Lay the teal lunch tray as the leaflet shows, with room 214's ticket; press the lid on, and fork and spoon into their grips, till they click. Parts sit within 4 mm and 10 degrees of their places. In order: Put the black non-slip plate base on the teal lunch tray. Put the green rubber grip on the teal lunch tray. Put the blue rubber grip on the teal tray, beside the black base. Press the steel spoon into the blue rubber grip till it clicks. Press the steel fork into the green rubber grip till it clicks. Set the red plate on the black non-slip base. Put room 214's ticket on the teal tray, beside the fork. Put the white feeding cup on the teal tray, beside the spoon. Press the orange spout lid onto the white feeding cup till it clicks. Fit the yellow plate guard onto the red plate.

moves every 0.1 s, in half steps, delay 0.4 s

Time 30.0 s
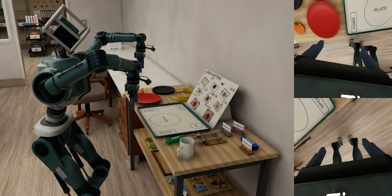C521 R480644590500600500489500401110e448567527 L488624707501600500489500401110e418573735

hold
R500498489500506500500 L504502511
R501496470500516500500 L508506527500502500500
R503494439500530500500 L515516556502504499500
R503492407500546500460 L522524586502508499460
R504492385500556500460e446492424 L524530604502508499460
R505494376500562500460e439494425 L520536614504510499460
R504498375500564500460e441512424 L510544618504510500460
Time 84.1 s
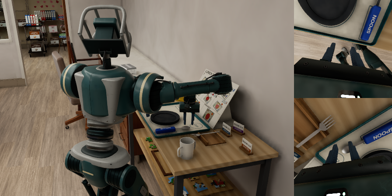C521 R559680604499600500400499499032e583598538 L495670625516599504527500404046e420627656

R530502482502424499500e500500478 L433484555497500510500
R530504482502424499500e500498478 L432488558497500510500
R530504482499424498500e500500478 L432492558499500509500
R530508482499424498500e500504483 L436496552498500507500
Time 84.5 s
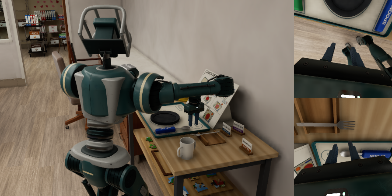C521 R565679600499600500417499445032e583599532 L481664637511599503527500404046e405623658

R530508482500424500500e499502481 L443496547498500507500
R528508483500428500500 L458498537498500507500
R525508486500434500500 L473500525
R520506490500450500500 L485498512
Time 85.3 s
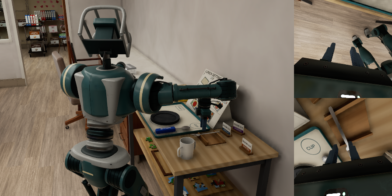C521 R577682593500600500512500401032e583600523 L457661657500600500526500404046e383617656

hold
R498502501
R497510499
R497522497
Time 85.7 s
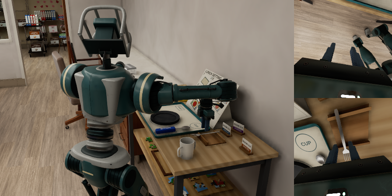C521 R579682592500600500527500404032e583600522 L456661658500600500527500404046e382617656

R497534497
R497538497
R497530499
R498516501
R500506500
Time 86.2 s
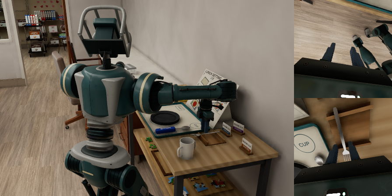C521 R578686591500600500527500404032e583601523 L456661658500600500527500404046e382617656

hold
hold
R500500500500502500468
hold
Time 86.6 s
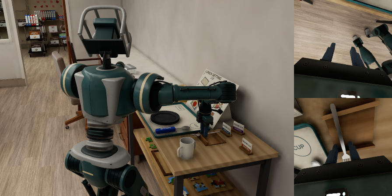C521 R578691591500600500527500404032e583603525 L456661658500600500527500404046e382617656

hold
hold
hold
hold
hold
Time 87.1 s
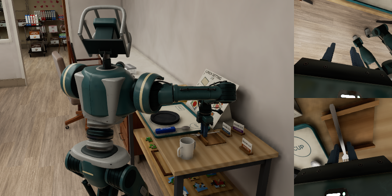C521 R578691591500600500526500403019e584603525 L456661658500600500527500404046e382617656

hold
R501490502500504500500 L511498496
R500480504500512500500 L524498491499502498500
R501472513501530502500 L544496486500504496500
R501470521501550502500 L561496481500506494500
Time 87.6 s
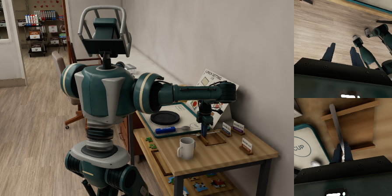C521 R578691591500600500526500403009e584603525 L456661658500600500527500404046e382617656

R502470529500568500500e500484522 L580496474499508492500e567500513
R504472533502576499500 L589498471501508491500
R502472533502580499500 L593502469503510490500
R504472533501582502500 L591508468501510491500
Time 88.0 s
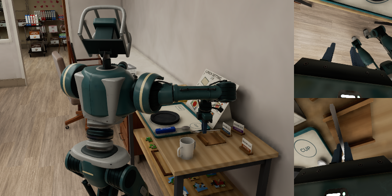C521 R578687593500600500510500400009e583602524 L463660656502600500525499403046e386618657

R503472535501580502500 L589514469501510491500
R502472533500582500500e497484531 L591518470500508489500
R502474533500580500500 L587524471500508489500
R502474533500582500500 L587530471503510490500
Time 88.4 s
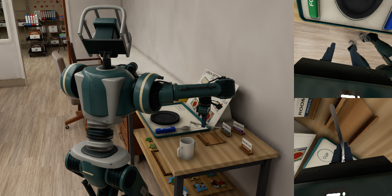C521 R579681600500600501455501411009e583599529 L482660649509600500518499402046e402619659

R504476533500582500500 L586536472503510490500
R504476533500582500500 L584540473503508490500
R502478533500582500500 L581544471501508491500
R502480533500582500500e492486531 L579542472501508491500e558514472
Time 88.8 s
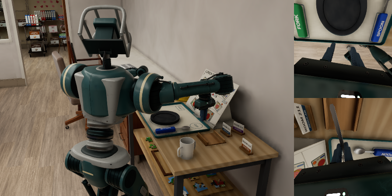C521 R579675607500600501412500453009e583597535 L501665643515599500511498401046e419622657

R502484533503580501500e492486531 L567538479501506491500
R503486535503580501500 L554532484503506492500
R505486535500582500500 L538524488
R504488533498582501500 L523514493501502497500
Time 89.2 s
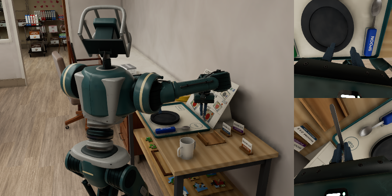C521 R580670615500600500401500513009e582595542 L520673637521598499504498400046e433626652

R502490533500582500500
R501492532500580500500
R501492532500578500500
R502494529500572500500e486490531 L500500500
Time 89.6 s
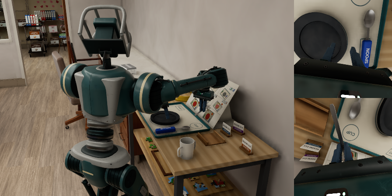C521 R581666622500600501426500568009e580593549 L531679634525597500501500400046e443629647

R502496523500556500500
R501496515500536500500
R500498506501518502500
hold
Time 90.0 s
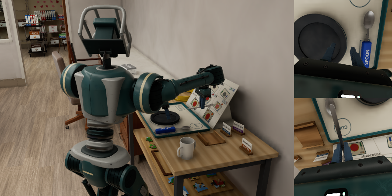C521 R582665629501600500477500597009e577592556 L531680633526597500501500400046e443629646

hold
hold
B502503503
B509509513
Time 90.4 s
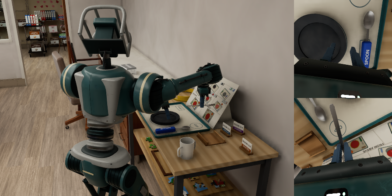C521 R582664632500600500500500600009e576591559 L531680633526597500501500400046e443629646

R499500503 B518518526
B524524535
B525526537
B522523533
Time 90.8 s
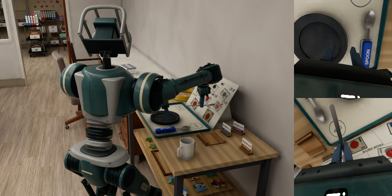C521 R581664633500600501499499600009e575591560 L530680635526597500501500400046e443629647

B515516523
B507507511
B508506511
B517513523
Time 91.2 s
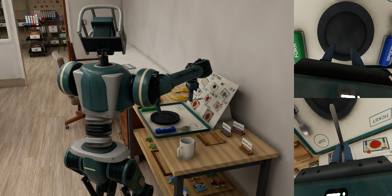C521 R567664660500600500489500599009e569591584 L516680656525597503512500401046e429629658

B527521537
B532525542
B528522536
B517514522
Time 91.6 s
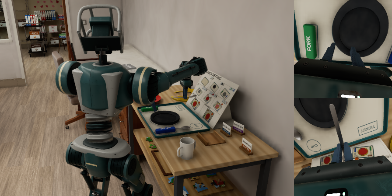C521 R560664671500600501484499599009e565591597 L510680665525597504516500401046e421629664

L502498495
hold
hold
hold
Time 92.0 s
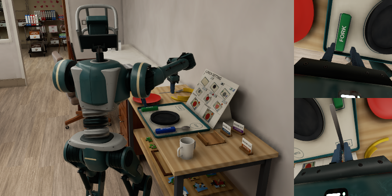C521 R541664699500600500473500596009e556591625 L492680688525597506527499404046e406629675

hold
hold
hold
hold
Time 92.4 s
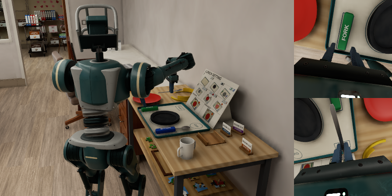C521 R541664699500600501473499596009e554591628 L492680687525597507528500404046e404629676

R503514501 L503502501
R505532502 L505504502
R506558504 L508506503
R508578505 L508506503
R510588505502500499500 L507506502
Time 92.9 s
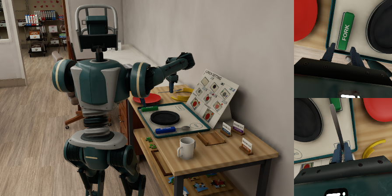C521 R541664700500600501473499596009e554591628 L492680687525597507528500404046e404629676

R510584505 L505504502502500499500
R508564503 L503502501
R505542502
R501518502
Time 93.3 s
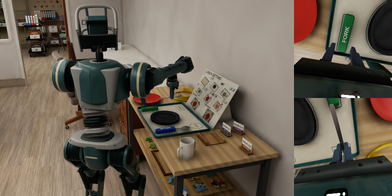C521 R543678701500600500473500596009e553597630 L493681688525597507528500404046e405629676

hold
hold
hold
R499502498 L503512501
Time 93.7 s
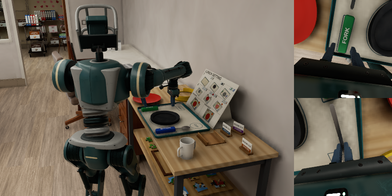C521 R544691701500600501473499596009e552605632 L494682688525597508528500404046e406629675

R497504497 L506524500
R494508496 L511538500499500498500
R494508496500502500500 L511542500
R495506498 L507532502
L505516502500500500500
